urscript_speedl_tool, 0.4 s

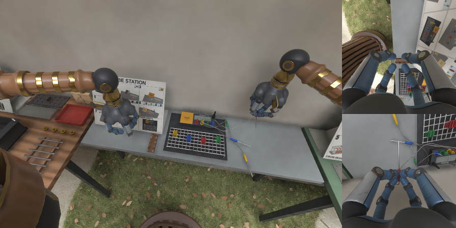R 425 575 491, 0 100 4, -44 -4 90, 8, tips 0 -14 177, 14 2 177, 2 14 177, -14 -2 176. L -211 600 412, 1 100 2, -57 -1 82, 29, tips 0 24 179, 25 0 179, 0 -24 179, -24 0 179. Base. Camera 769, 0 77 64, 100 0 0

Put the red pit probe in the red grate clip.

speedl(in_tool([0.138, 0.111, 0.029, 0.00, -0.01, -0.38]), a=5) # right
rq_move(255) # right
set_thumb([0.000, 0.000, 0.000]) # right
set_index([0.000, 0.000, 0.000]) # right
set_middle([0.000, 0.000, 0.000]) # right
set_ring([0.000, 0.000, 0.000]) # right
speedl(in_tool([0.000, 0.001, 0.000, 0.00, 0.00, 0.00]), a=5) # left
rq_move(217) # left
set_thumb([0.000, 0.000, 0.000]) # left
set_index([0.000, 0.000, 0.000]) # left
set_middle([0.000, 0.000, 0.000]) # left
set_ring([0.000, 0.000, 0.000]) # left
set_base([0.000, 0.000, 0.000])
